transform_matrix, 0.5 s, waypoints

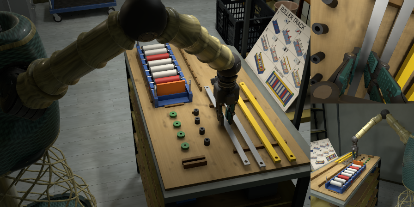R 721 -397 49, 0 -1 -100, 96 -28 0, 20. Base. Camera 11 -1339 989, 33 73 -60, 89 -45 -5
matrix: 0.277 0.961 0.000 0.721 0.961 -0.277 -0.007 -0.397 -0.006 0.002 -1.000 0.049; gripper: 0.020
base: 0.000 0.000 0.000

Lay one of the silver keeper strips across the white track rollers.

matrix: 0.276 0.961 0.001 0.710 0.961 -0.276 -0.007 -0.349 -0.007 0.003 -1.000 0.111; gripper: 0.000
